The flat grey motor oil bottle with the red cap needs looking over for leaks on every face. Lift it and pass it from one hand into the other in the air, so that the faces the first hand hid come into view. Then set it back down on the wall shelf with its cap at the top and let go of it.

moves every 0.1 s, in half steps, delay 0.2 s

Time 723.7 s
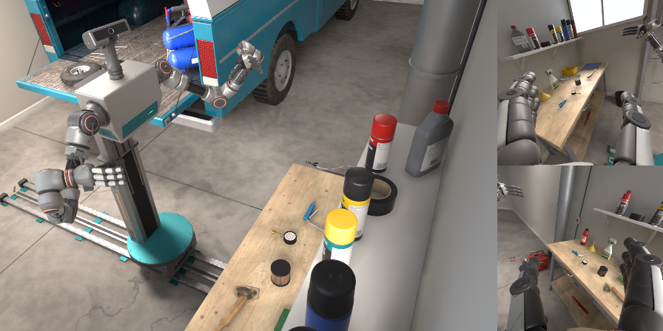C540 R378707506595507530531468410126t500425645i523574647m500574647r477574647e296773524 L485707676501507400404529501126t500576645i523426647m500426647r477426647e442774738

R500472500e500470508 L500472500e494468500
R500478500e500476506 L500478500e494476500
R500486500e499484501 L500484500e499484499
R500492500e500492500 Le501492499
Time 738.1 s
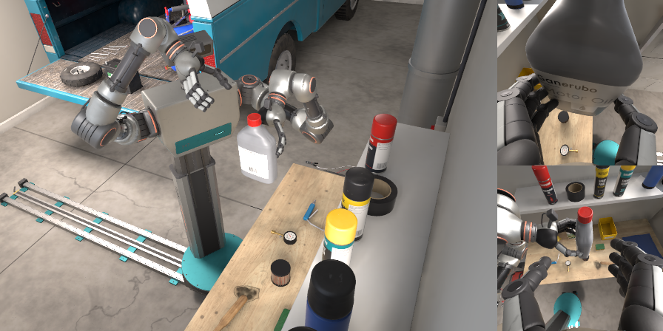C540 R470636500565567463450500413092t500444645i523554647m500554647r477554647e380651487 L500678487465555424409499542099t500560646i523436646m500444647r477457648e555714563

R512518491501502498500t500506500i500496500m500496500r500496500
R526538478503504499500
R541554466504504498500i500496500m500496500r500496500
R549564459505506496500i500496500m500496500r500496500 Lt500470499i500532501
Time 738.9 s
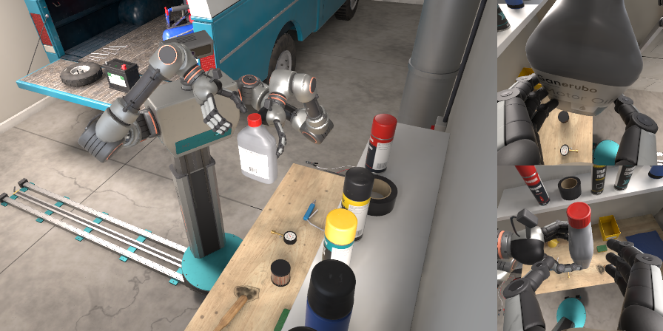C540 R483653489564567462446504416080t500450645i523548647m500548647r477548647e383660482 L500678486465555424409499541099t500560646i523436646m500444647r477457648e555714563

R538540478t500511500i500490500m500490500r500490500
R531532483t500510500i500488500m500488500r500488500
R523526488t500509500i500488500m500488500r500488500
R517518491t500510500i500488500m500488500r500488500
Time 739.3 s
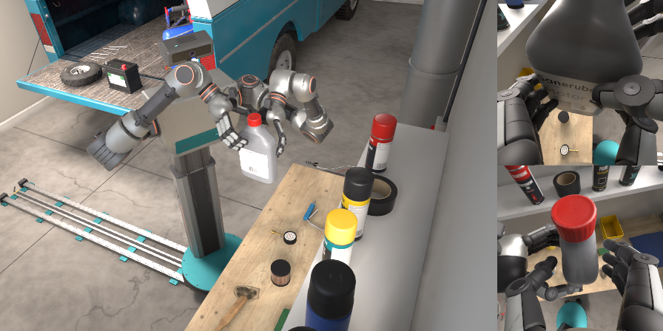C540 R492663483564567462446505416067t500456645i523541647m500541647r477541647e388666479 L500678487465555424409499541099t500560645i523436646m500444647r477457648e555714563

R509508496t500511500i500489500m500497500r500489500
Rt500504499i500498499m500498499r500498499
Rt500516497i500493498m500492498r500493498
Rt500526492i500487496m500486496r500487496
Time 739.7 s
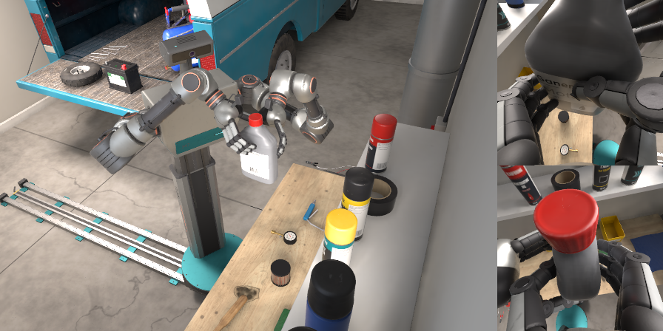C540 R495666482564567462446505416053t500462645i523533647m500533647r477533647e390669478 L500678487465555424409499541099t500560645i523435646m500443647r477457648e555714563

Rt500530491i500484496m500484496r500484496
Rt500530491i500483496m500483496r500483496
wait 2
B500500502
Li500534501 B500500509
B500500519
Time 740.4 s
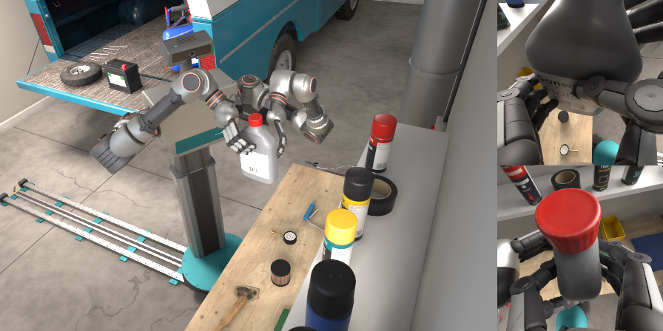C540 R496667482564567462446505416051t500464645i523532646m500533646r477532646e391669478 L500678487465555424409499541099t500560645i523435646m500443647r477457648e555714563

R502500504 B500500529
B500500539
B500500548
B500500555
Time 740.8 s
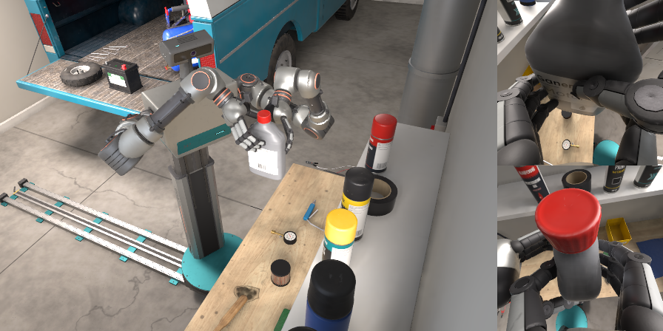C540 R506667488567567468453505412051t500464645i523532646m500533646r477532646e402669476 L510678493472555421406499533099t500560645i523435646m500443647r477457648e559714575

B500500562
B500500568
B500500573
B500500576
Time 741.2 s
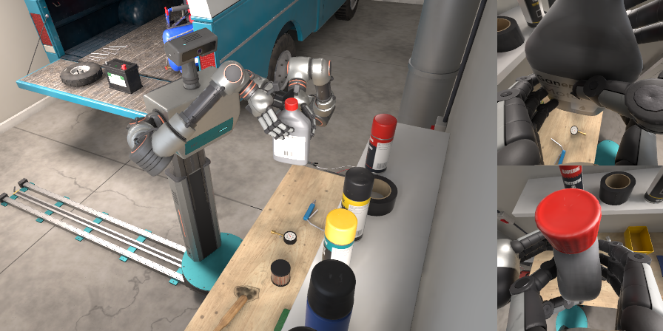C540 R528667505572567481470505405051t500464645i523532646m500533646r477532646e428669474 L531678511487555418401499515099t500560645i523435646m500443647r477457648e564714600

B500500578
B500500579
B500500579
B500500577
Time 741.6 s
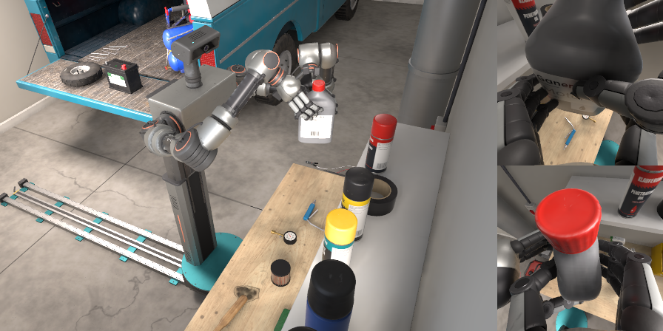C540 R550667533574567498494505400051t500464645i523532646m500533646r477532646e460669479 L552678540507555417400499491099t500560645i523435646m500443647r477457648e562714634

B500500574
B500500569
B500500564
B500500558
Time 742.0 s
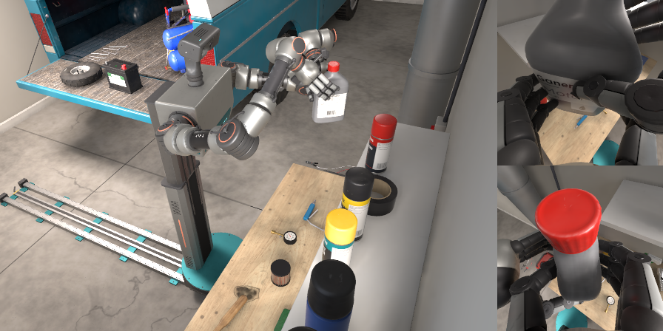C540 R564667560573567513514505401051t500464645i523532646m500533646r477532646e483669487 L564678567523555420404499471099t500560645i523435646m500443647r477457648e556714657

B500500550
B500500541
B500500533
B500500524
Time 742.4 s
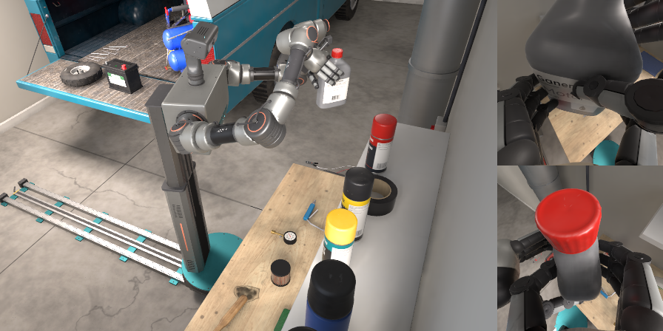C540 R570667584570567525530505405051t500464645i523532646m500533646r477532646e504669500 L569678591537555425410499456099t500560645i523435646m500443647r477457648e546714680

B500500513
hold
hold
L498498496500500500500t500475501i500530502m500513501 B500500500
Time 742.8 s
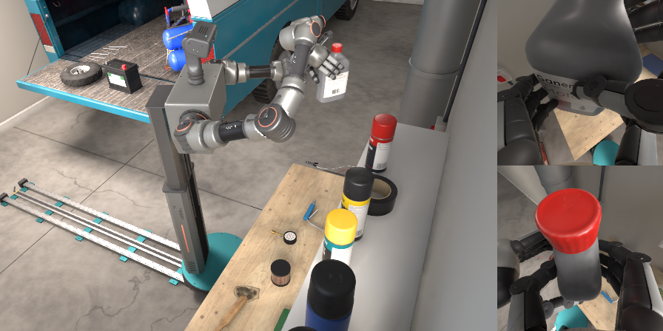C540 R571667594568567530536505407051t500464645i523532646m500533646r477532646e512669506 L570678600541555427413499450099t500560645i523435646m500443647r477457648e540714689

Lt500490501i500512502m500505500r500501500
R498498502 Lt500501500i500499500m500499500r500499500
Lt500501500i500499500
Lt500501500i500498500m500498500r500497500
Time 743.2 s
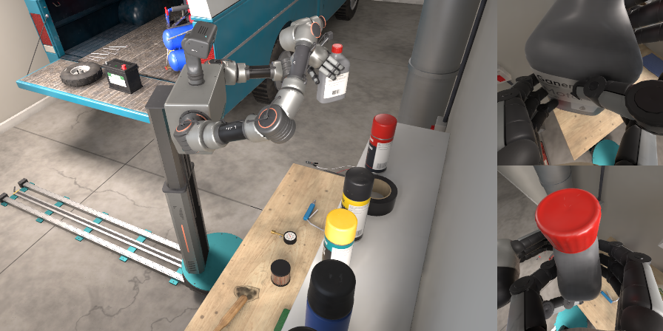C540 R572667593568567530536505407051t500464645i523532646m500533646r477532646e512669506 L570678599541555427413498450100t500561645i523435646m500443647r477457648e540714689

Lt500502500i500499500m500498500r500497500
Lt500504500i500497500m500495500r500494500
L498502500t500508500i500496502m500488500r500483500
Lt500508500i500495501r500476499
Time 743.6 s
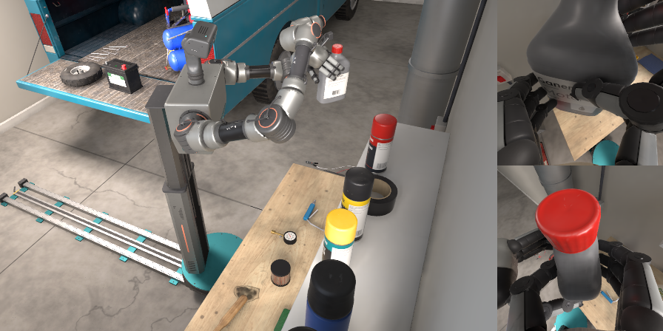C540 R572667593568567530536505407051t500464645i523532646m500533646r477532646e513669506 L570678600541555427413499450106t500563645i523431646m500440647r477454648e540714689

Lt500507500m500492500r500480499
Li500499500m500498500
hold
L496498500
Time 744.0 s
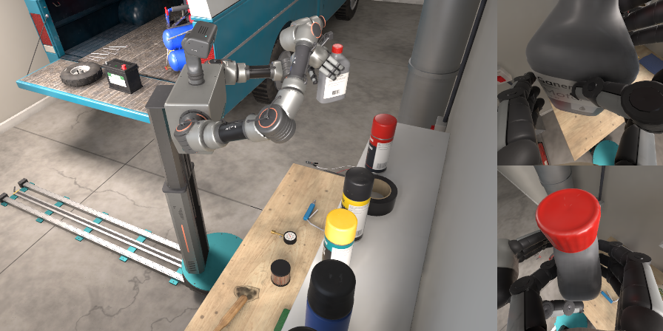C540 R572667593568567530536505407051t500464645i523532646m500533646r477532646e513669506 L570678600541555427413499450126t500572645i523426647m500428647r477430647e540714689

L489490513t500503500m500497500r500496500
L481478530t500503500m500497500
L471464547r500498500
R494494503 L464454562
